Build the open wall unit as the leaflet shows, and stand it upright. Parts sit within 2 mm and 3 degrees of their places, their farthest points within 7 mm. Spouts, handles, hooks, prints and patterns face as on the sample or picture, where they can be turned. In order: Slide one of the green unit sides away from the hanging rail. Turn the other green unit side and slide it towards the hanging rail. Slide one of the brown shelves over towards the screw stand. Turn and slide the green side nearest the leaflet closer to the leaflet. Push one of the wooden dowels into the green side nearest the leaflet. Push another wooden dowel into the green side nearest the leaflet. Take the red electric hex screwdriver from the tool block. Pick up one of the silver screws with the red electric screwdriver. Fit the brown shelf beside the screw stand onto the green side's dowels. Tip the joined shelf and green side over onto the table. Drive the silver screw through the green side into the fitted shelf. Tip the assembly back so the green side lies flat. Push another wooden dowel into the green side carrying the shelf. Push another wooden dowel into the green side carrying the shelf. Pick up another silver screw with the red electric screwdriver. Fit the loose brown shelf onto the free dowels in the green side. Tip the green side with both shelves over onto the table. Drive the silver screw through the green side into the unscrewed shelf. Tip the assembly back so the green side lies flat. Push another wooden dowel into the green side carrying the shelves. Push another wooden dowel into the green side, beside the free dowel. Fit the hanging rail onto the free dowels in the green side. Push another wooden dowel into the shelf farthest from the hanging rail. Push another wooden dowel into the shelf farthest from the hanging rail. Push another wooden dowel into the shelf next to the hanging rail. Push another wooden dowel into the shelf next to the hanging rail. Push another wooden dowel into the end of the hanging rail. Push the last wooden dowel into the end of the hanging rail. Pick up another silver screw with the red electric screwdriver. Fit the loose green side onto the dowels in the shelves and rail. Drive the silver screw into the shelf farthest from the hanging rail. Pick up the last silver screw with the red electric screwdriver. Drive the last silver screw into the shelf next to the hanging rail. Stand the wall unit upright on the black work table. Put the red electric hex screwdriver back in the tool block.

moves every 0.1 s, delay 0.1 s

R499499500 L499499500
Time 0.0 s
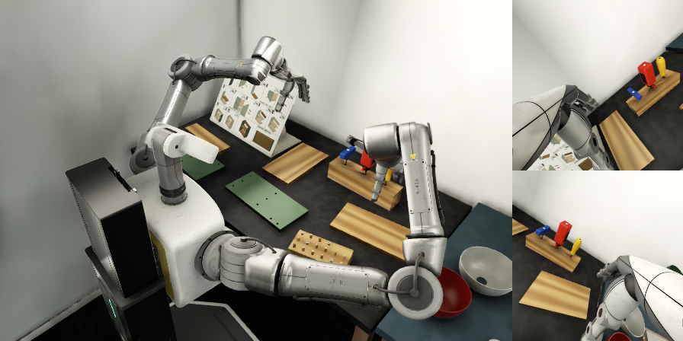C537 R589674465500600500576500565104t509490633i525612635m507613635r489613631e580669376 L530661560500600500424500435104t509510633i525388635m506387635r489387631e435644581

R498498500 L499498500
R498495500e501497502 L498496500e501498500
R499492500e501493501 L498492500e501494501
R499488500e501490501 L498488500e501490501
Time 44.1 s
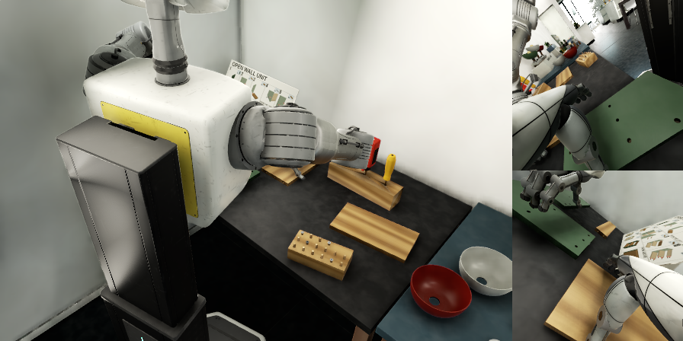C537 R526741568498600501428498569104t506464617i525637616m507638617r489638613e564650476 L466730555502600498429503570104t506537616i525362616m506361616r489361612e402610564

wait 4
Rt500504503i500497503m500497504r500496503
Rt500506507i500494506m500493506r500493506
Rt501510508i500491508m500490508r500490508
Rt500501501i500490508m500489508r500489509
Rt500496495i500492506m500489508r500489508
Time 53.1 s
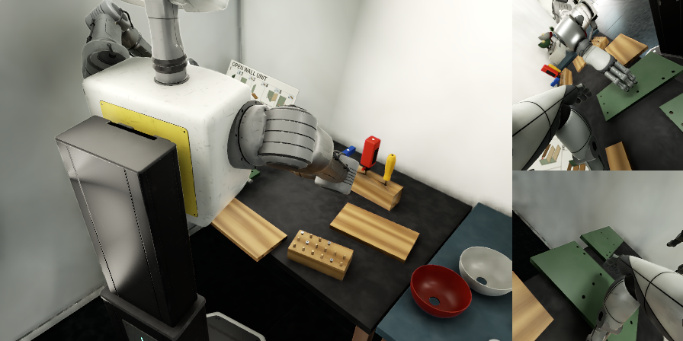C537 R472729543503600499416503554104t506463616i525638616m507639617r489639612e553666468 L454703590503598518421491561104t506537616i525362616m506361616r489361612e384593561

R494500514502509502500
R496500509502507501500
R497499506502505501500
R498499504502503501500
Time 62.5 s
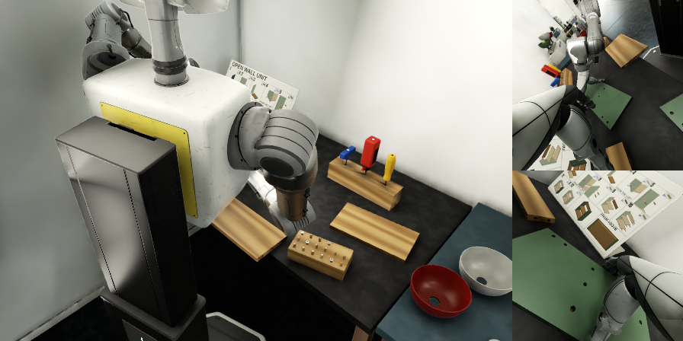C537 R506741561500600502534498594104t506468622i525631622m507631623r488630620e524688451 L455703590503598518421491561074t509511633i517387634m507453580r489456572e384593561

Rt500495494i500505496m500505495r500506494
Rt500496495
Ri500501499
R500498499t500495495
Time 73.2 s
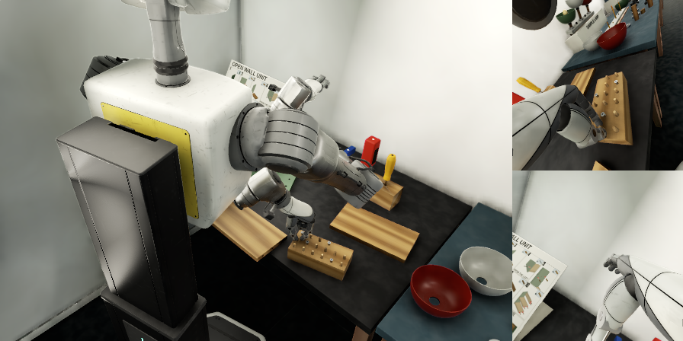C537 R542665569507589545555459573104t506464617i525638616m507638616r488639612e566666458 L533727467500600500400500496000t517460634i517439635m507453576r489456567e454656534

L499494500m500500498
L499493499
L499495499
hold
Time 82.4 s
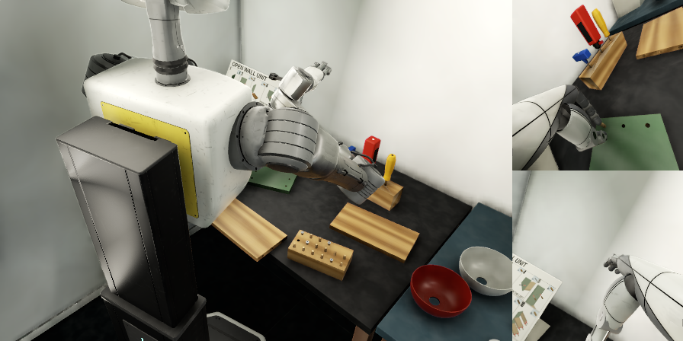C537 R542653569506585553556453569104t506464617i525638616m507638616r488639612e567664459 L531730563500600500402500482005t516465634i517435635m507453580r489457571e432630557

L497513499
R500500501 L496513498500500501500i499496502
Li499495503
Li499494503
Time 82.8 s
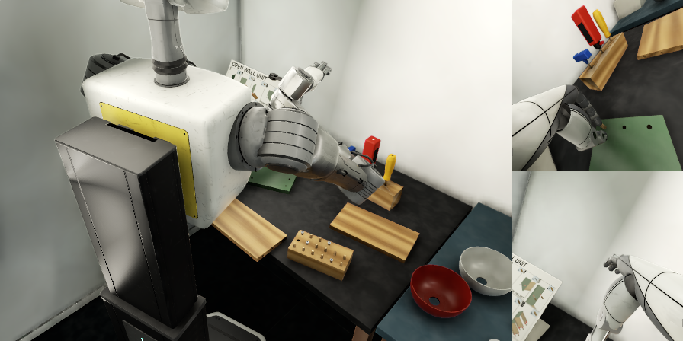C537 R542653569506585553556453569104t506464617i525638616m507638616r488639612e567664459 L531730563502600500402502482003t516465634i517438634m507453580r489457571e432632556

Li499492503
Li498491503
Li498490503
Li498489503
Li498488503
Li498487502
hold
L496512498i498486503
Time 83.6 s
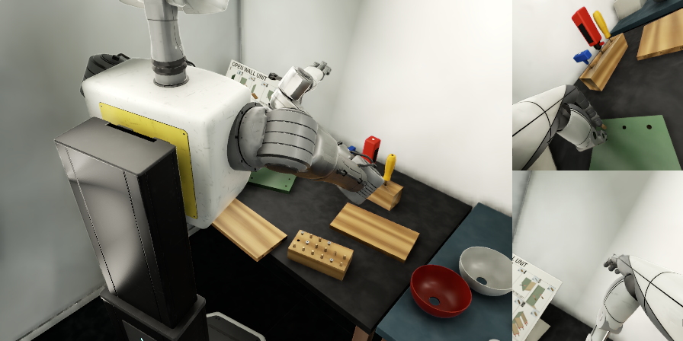C537 R541653569506585553555453569104t506464617i525638616m507638616r488639612e567664460 L531730563502600500402502482003t516465634i517438635m507453580r489457571e432632556

L496504498i498486503
L496495496i498486503
L497489485i498487502
L497484471500501501500i500504500
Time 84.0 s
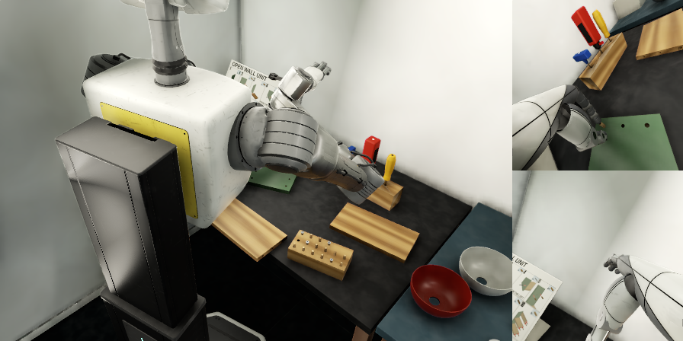C537 R542653570506585553556453569104t506464617i525638616m507638616r488639612e567664460 L530730562501600500402501482009t516465634i516426637m507453580r489457571e431631557

L495490458500502501500i501509499e497502500
L494499450500502500500i501509498e498510497
L495504446500502500500e500516494
L497504446500503500500
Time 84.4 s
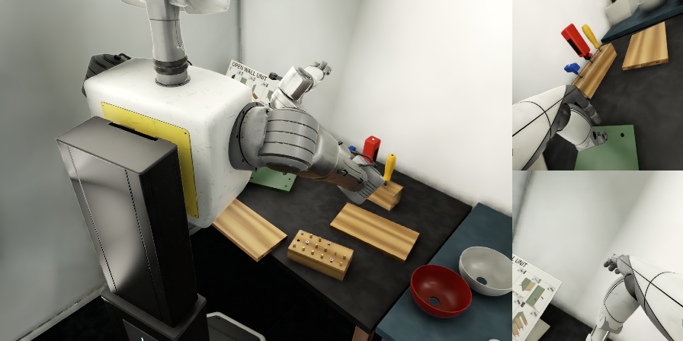C537 R542653570506585553555453569104t506464617i525638616m507638616r488639612e567664460 L529726546500600500401500484006t516465634i516432636m507453580r489457571e428632557

L501501447500503500500
L504499446
L506497447500502501500
L508494447500503501500e524509489
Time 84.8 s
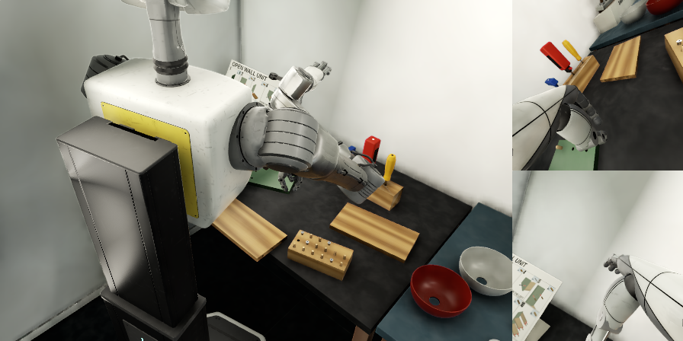C537 R542653570506585553556453569104t506464617i525638616m507638616r488639612e567664460 L529727523500600500401500487005t516465635i517434635m507453580r489457571e430641553

L510493448500503500500e526507488
L512492448500503500500e528509485
L513491448e529509483
L513491449499502500500e529508481
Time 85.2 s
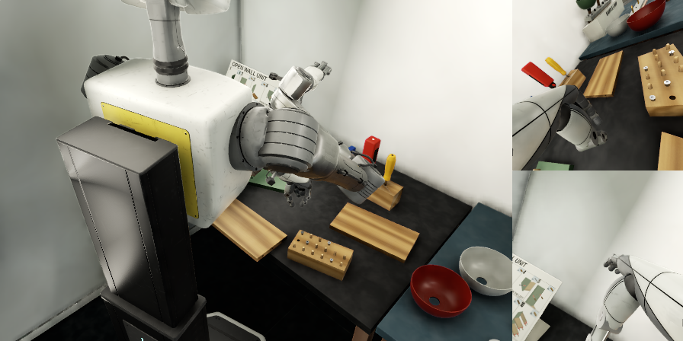C537 R542653570506585553556453569104t506464617i525638616m507638616r488639612e567664460 L534724500500600500400500491005t516465635i517434635m507453580r489457571e441645548

L512490453500503500500e528506481
L510491458500503500500e525505482
L508493467500502500500e520504486
L505494476500502499500e514502489
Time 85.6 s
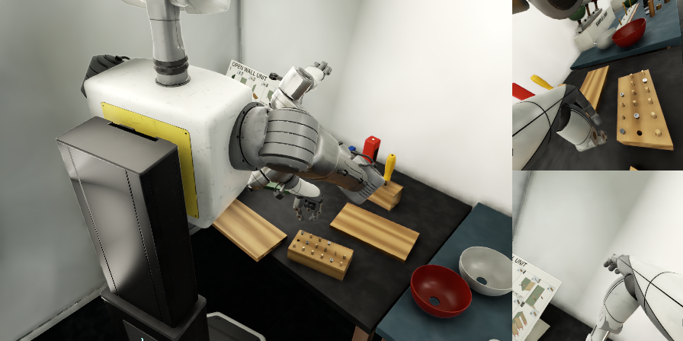C537 R542653570506585553556453569104t506464617i525638616m507638616r488639612e567664460 L540720479500600500400500494005t516465635i517434635m507453580r489457571e454648539

L503496483
L502497488500501500500
L501498492
L501497493
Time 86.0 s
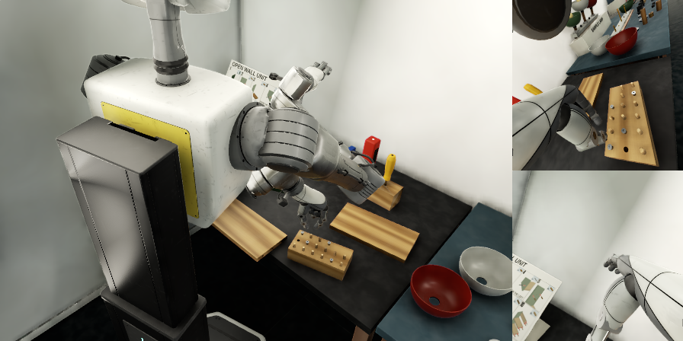C537 R542653570506585553556453569104t506464617i525638616m507638616r488639612e567664460 L542719471500600500400500496005t516465635i517434635m507453580r489457571e459649535

hold
hold
hold
hold
hold
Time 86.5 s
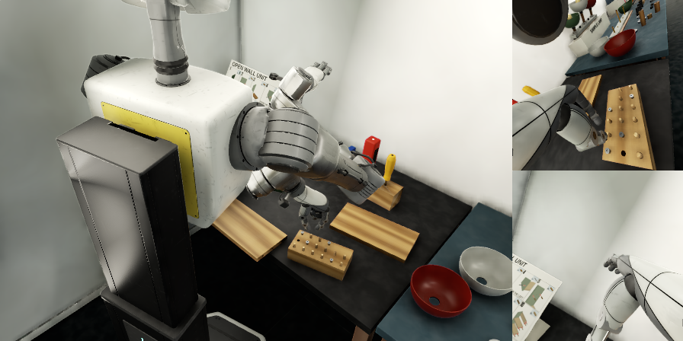C537 R542653570506585553556453569104t506464617i525638616m507638616r488639612e567664460 L543718470500600500400500497005t516465635i517434635m507453580r489457571e460649534

L499500501
hold
hold
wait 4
L498507499
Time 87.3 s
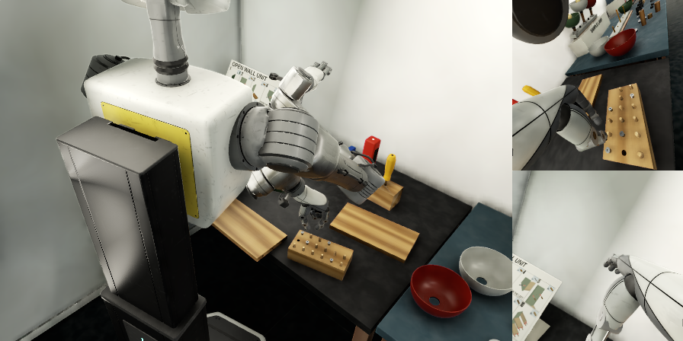C537 R542653570506585553556453569104t506464617i525638616m507638616r488639612e567664460 L543719470500600500400500497005t516465635i517434635m507453580r489457571e460649535

L498514499
L499515500
L499512500
L499509500
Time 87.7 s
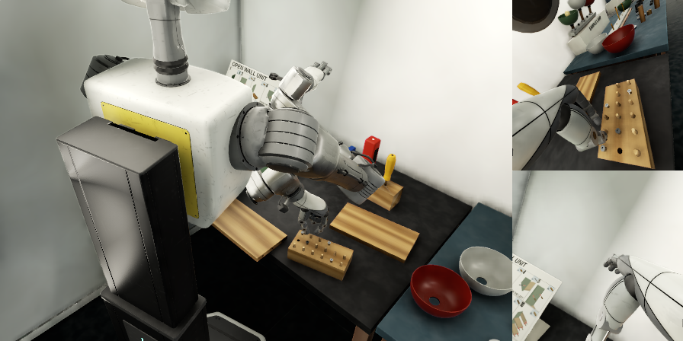C537 R542653570506585553556453569104t506464617i525638616m507638616r488639612e567664460 L543725470500600500400500497005t516465635i517434635m507453580r489457571e458653533

L499506499
L499504499
L499502500
L499501500
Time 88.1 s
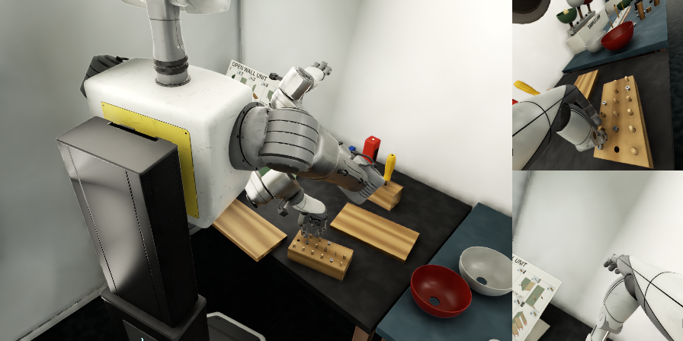C537 R542653570506585553556453569104t506464617i525638616m507638616r488639612e567664460 L543727470500600500400500497005t516465635i517434635m507453580r489457571e458655532

hold
hold
R499499499
hold
hold
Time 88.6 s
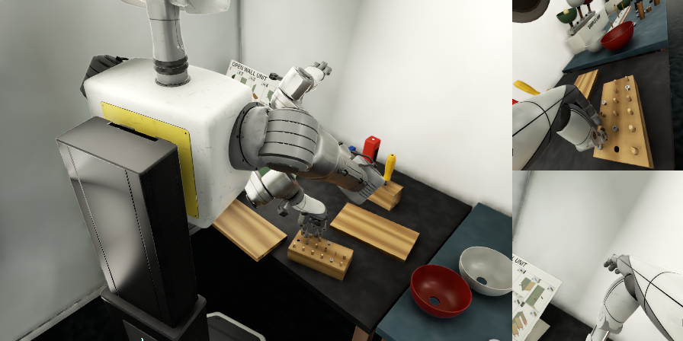C537 R542653570506585553556453569104t506464617i525638616m507638616r488639612e567664460 L543727470500600500400500497005t516465634i517434635m507453580r489457571e458655532

Lt500498500i500501500
L499500499500501499500t501495500i501505500
hold
Lt500497499i500502499
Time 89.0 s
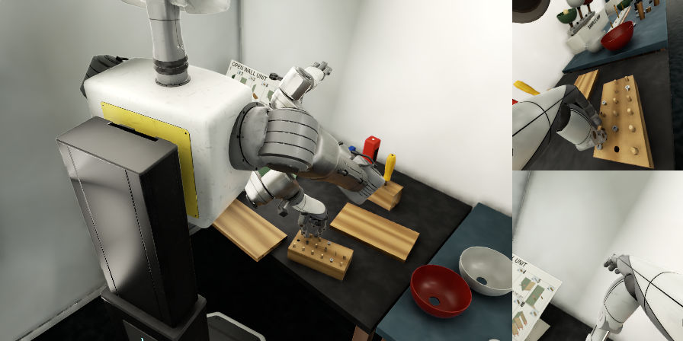C537 R542653570506585553556453569104t506464617i525638616m507638616r488639612e567664460 L543727470500600500400500497003t516464635i517435636m507453580r489457571e458655532

Lt500494499i500504499m500500498r500500498
Lm500500497r500500497
Lt500495499m500500496r500500497
Lt500495498m500500497r500499497
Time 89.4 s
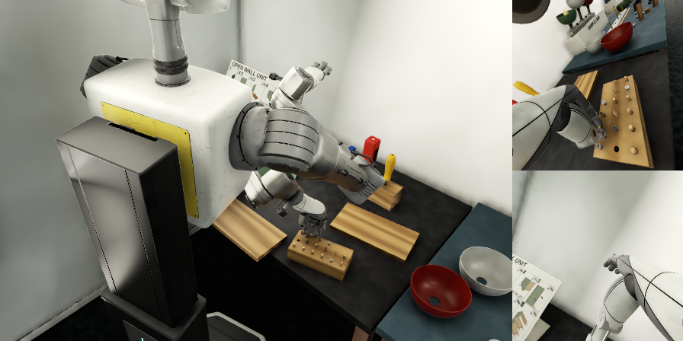C537 R542653570506585553556453569104t506464617i525638616m507638616r488639612e567664460 L543727470500600500400500498000t517460635i517439635m507453578r489456569e457655532

L499499500i501504499m500500497
L499497500e502496503
L499494500t500496499r500500499
L499492499
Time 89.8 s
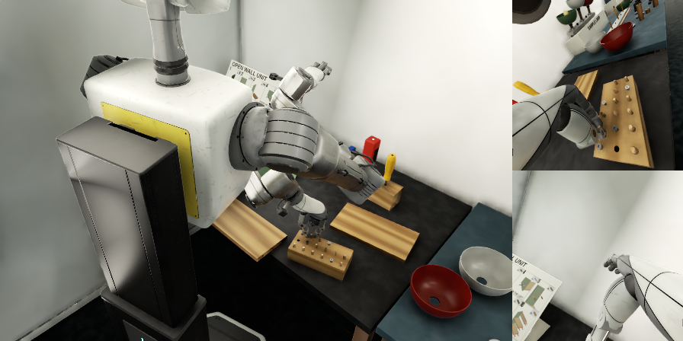C537 R542653570506585553556453569104t506464617i525638616m507638616r488639612e567664460 L543727470501600500400501498000t517459634i518439635m507452574r489456566e458654532

hold
hold
L499499500
hold
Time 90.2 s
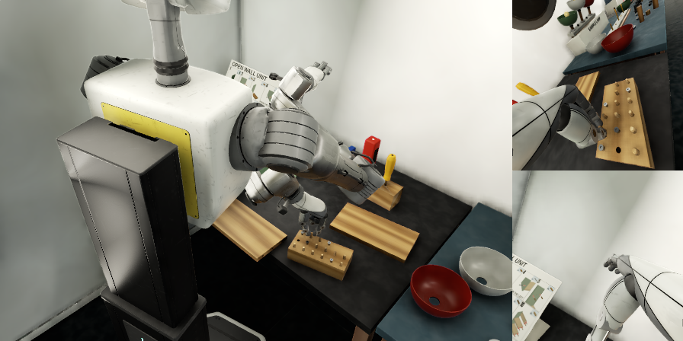C537 R542653570506585553556453569104t506464617i525638616m507638616r488639612e567664460 L543725470501600500400501498000t517460634i518439635m507453574r489456566e458653533

hold
L499490500
L498481501500499500500
L494477509500498501500
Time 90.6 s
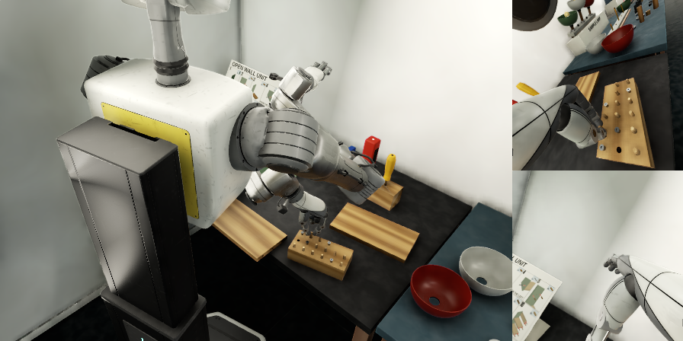C537 R542653570506585553556453569104t506464617i525638616m507638616r488639612e567664460 L543723470501600500400501498000t517460634i518439635m507453574r489456566e458653533

L488480520500498501500e490482520
L483490532500497500500e479485524
L481502543500496500500e470491524
L484508548500496500500e468492522
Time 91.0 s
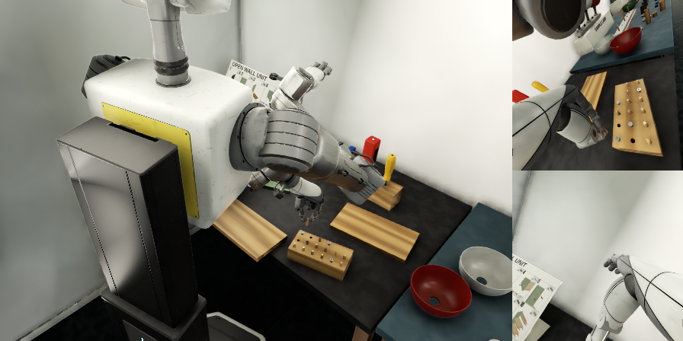C537 R542653569506585553556453569104t506464617i525638616m507638616r488639612e567664460 L538716479500600500400500494000t517460634i518439635m507453574r489456565e454646541

L490508550500496500500
L494508551500497501500
L496508551500497501500
L495508551500497500500e479489513
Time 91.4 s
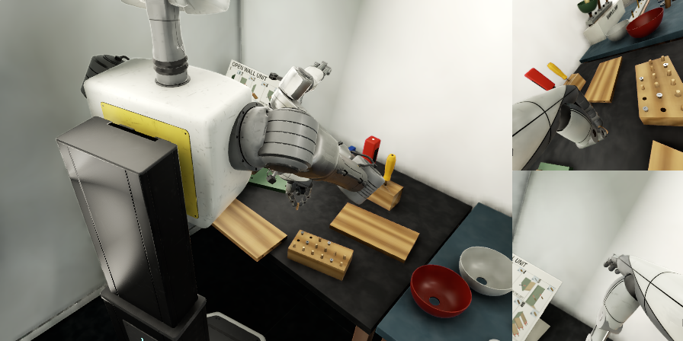C537 R542653570506585553556453569104t506464617i525638616m507638616r488639612e567664460 L533720501500600500401499489000t517460634i518439635m507453574r489456565e440643549

L493508550501498499500e480489512
L491508550501498499500e481490510
L490509549500498500500
L491508543500498500500
